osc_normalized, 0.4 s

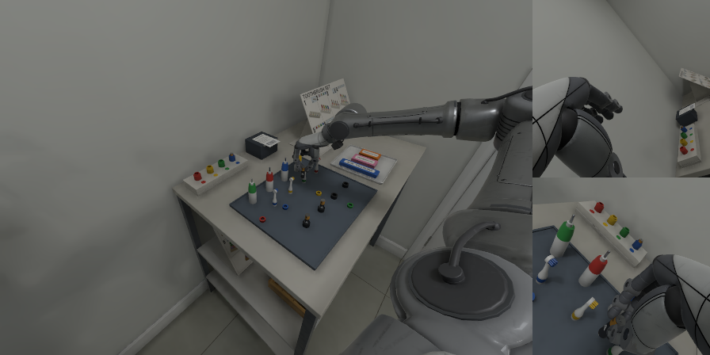R 593 -498 113, 5 -1 -100, 88 47 4, 5, tips 17 38 134, 26 60 135, 6 60 135, -11 45 63. L 561 224 369, 42 -51 -75, -44 61 -66, 104, tips 9 10 133, 25 -112 135, 6 -113 135, -11 -113 131. Base. Head -32 37. Camera 128 -48 549, 67 -42 -61, -53 -85 0

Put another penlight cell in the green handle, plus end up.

[0.475, 0.366, 0.078, -0.038, -0.025, 0.001, 1.00, 0.000, 0.000, 0.000, 0.000, 0.000, 0.000, 0.000, 0.000, 0.000, 0.000, 0.005, -0.011, 0.000, 0.000, 0.000, 0.000, 0.000, 0.000, -1.00, 0.000, 0.000, 0.000, 0.000, 0.000, 0.000, 0.000, 0.000, 0.000, 0.000, 0.000, 0.000, 0.000, 0.000, 0.000, 0.000, 0.000]
